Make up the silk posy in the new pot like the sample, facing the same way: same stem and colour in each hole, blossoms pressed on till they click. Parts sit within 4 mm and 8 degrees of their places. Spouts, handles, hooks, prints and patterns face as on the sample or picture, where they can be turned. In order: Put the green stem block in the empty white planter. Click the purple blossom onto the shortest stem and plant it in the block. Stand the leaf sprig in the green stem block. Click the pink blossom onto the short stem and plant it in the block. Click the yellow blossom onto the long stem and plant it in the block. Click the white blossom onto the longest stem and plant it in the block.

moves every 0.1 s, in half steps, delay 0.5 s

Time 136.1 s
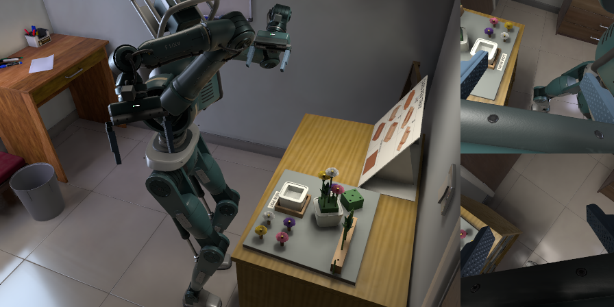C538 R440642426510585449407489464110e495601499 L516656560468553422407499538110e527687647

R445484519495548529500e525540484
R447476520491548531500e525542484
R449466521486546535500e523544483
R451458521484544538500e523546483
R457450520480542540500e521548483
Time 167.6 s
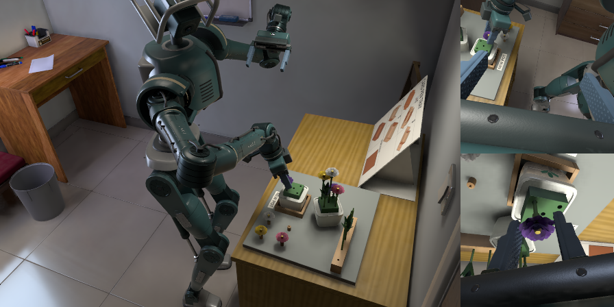C538 R530724490535594502494500600038e467653431 L516656559468553422407499538110e527687647

hold
R500488500
R498474499
R500464497
R505458494500496500500
R520452477500488500500
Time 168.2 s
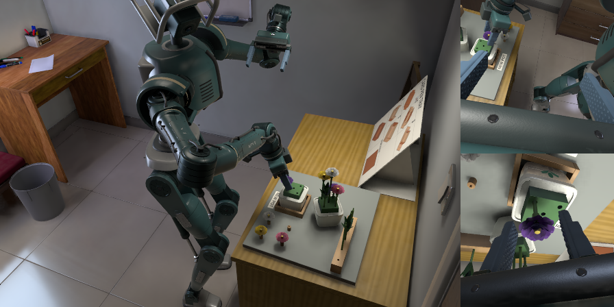C538 R530724490535594502494500600050e468653431 L516656559468553422407499538110e527687647

R534450458500482500500e473480492
R547456442502476501500e478482496
R555464434500470503500
R562474429499468502500
R563482427498468499500
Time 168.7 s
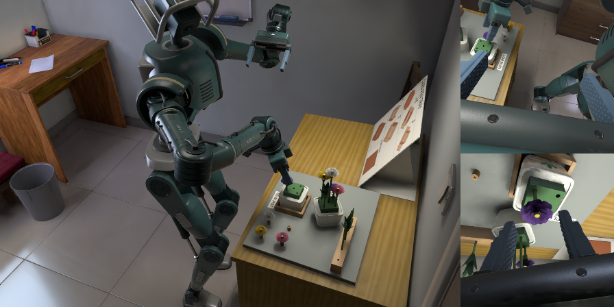C538 R530718489535594502494500600050e466650430 L516656559468553422407499538110e527687647

R563494427500468500500
R564498426500468500500
R565508429498470499500
R563518430498470499500
R557534438497472500500
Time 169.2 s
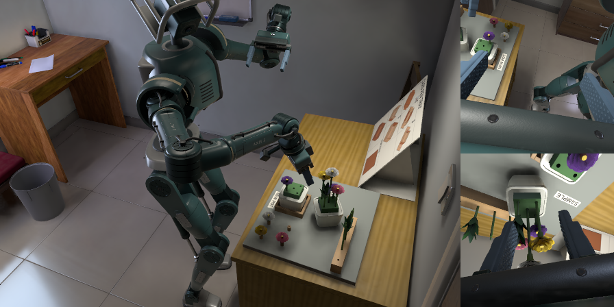C538 R543705474532594512469498595050e461647429 L516656560468553422407499538110e527687647

R549544449498478499500
R531544466498486499500e538520519
R515538484e521512511
R505524494e509506504
hold
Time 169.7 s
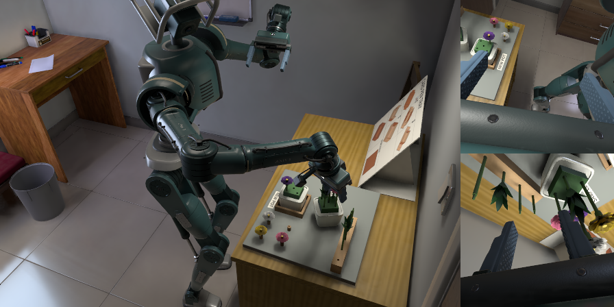C538 R559706456528594521445498584050e472650432 L516656559468553422407499538110e527687647

hold
hold
R498508499500498500500
R498520499
R500528500
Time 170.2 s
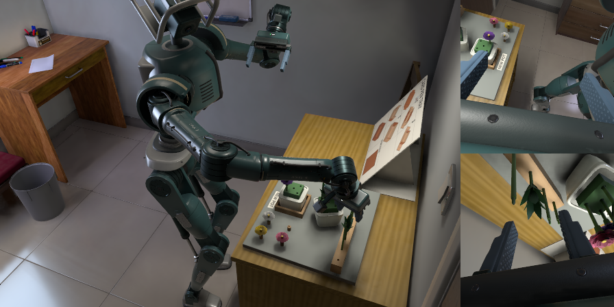C538 R568716446525594525434498575050e481654437 L516656559468553422407499538110e527687647

R500532500498500499497
R500532500
R499532502500500500497
R500522500
R500512500500500500497
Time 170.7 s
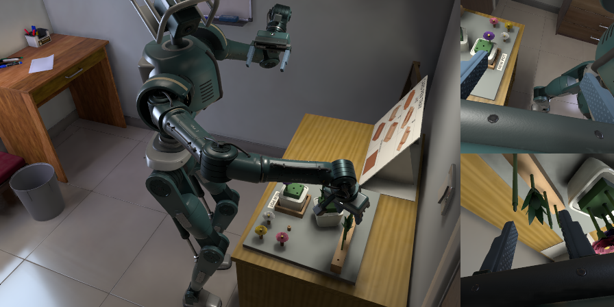C538 R568719446525594525433498574050e481655437 L516656559468553422407499538110e527687647

R500504500
R500502500500500500497
hold
R500500500500500500497
hold
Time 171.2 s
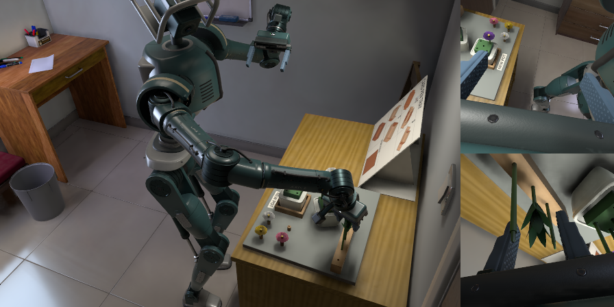C538 R568727446526594524433499574041e481659437 L516656559468553422407499538110e527687647

R500500500500500500497
hold
R500500500500500500497
R500496500
R500484500500500500497
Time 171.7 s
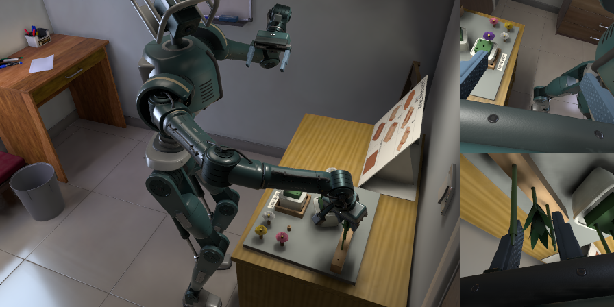C538 R568727446526594524433499574035e481659438 L516656559468553422407499538110e527687647

R500470500500500500497
R500458500500500500497
R499450502500500500497e497474498 Le500502500
R489446504499500502497e488470493
R476444512500500500497e474472485
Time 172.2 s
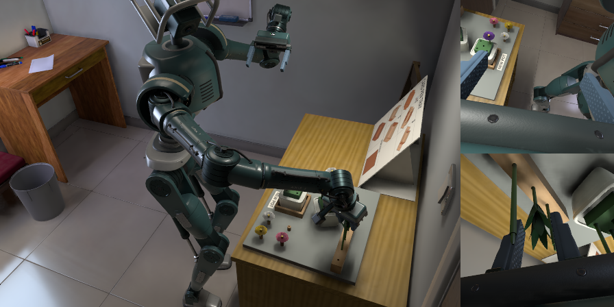C538 R568726446526594524433499574032e481659437 L516656559468553422407499538110e527687647

R454452530502500501497
R436458547502500501497
R434466560500500500497
R437472570500500500497
R445478579500500500497
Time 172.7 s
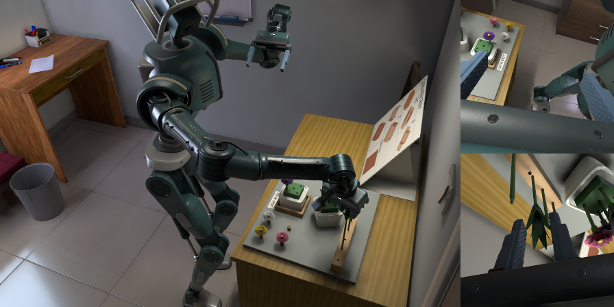C538 R567714447525594524433499574028e479653436 L516656560468553422407499538110e527687647

R452484586502500501497e481484495
R462490592502500501497
R470494595500500500497
R481500594500498500497
R490508586502498501497
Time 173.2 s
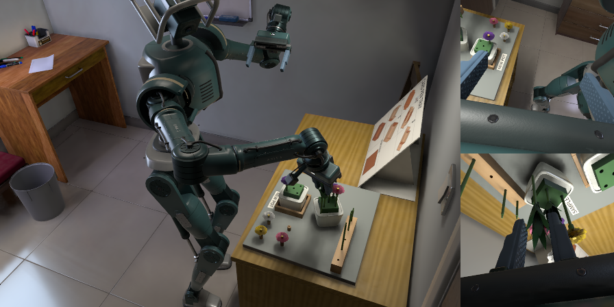C538 R550703462525594524433499575026e465649430 L516656559468553422407499538110e527687647

R496516565502500501497
R498520539
R499514517500500500497
hold
hold
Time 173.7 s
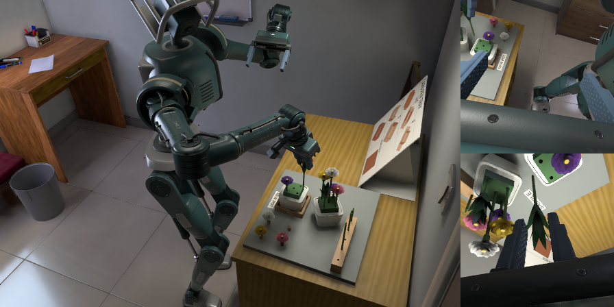C538 R542702487525594523433500574026e466646431 L516656559468553422407499538110e527687647

hold
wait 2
R500502500
hold
R500500500
hold
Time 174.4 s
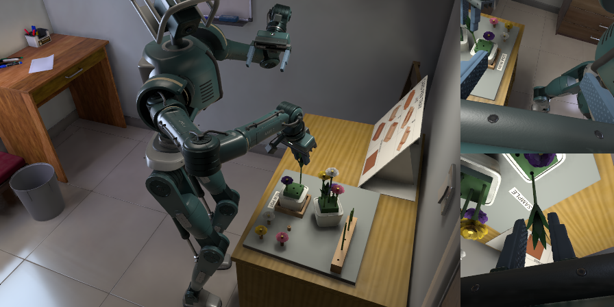C538 R541705495525594523433499575026e472646433 L516656559468553422407499538110e527687647

R500500500
R500506500
R503514500501500498500
R503516500
R500516500
R498520499
R500526500500500500497e503500502
R500528500e504504501
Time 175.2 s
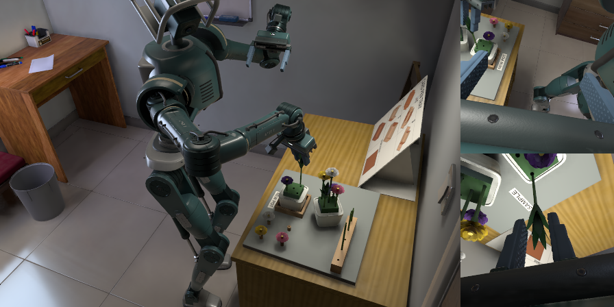C538 R542706495525594523433499575026e472646433 L516656560468553422407499538110e527687647

R500526500e504508501
R500522500
R500516500
R500512500
R500510500499500502497
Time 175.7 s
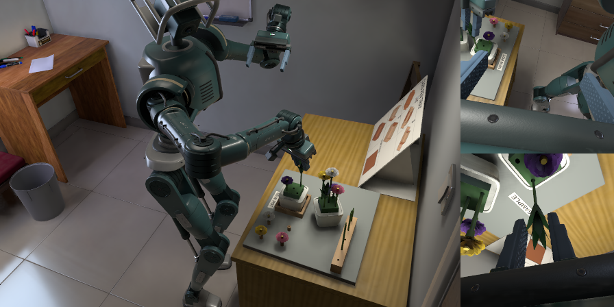C538 R542712494526594523433500575026e472648433 L516656559468553422407499538110e527687647

R500504500
R500502500500500500500
hold
hold
hold
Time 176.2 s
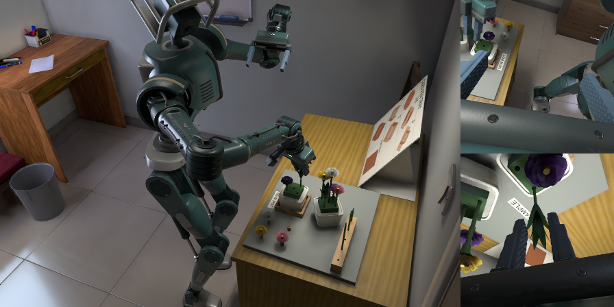C538 R542716494526594524433500575026e473649433 L516656560468553422407499538110e527687647

hold
hold
R500502500500500500524
hold
hold
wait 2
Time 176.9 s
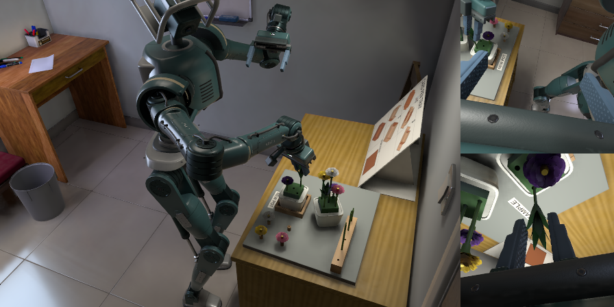C538 R542716494526594523433500575026e473650433 L516656560468553422407499538110e527687647

hold
hold
hold
R500488500
R500474500
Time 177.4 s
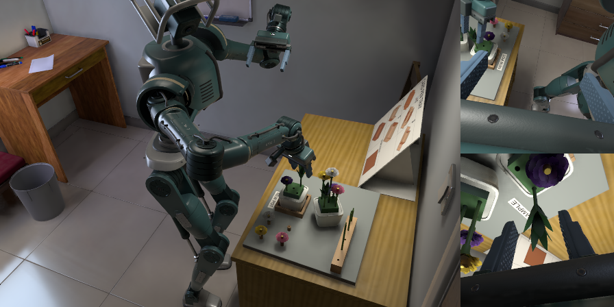C538 R542717494526594523433500575050e473650433 L516656559468553422407499538110e527687647

R498466499
R500464497
R496464492500504503500
R492466484499512502500
R486478469498522503500
R478492456496530505500
R476506446496534505500
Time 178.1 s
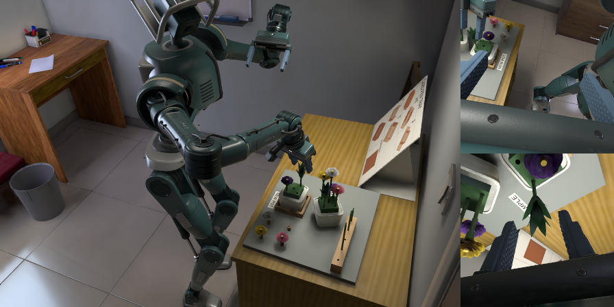C538 R542711494526594524433500575050e472648433 L516656559468553422407499538110e527687647

R474514445498536506500e458500486
R472520444498536506500
R474522445498536506500
R474528442498536506500
R475534441498536506500
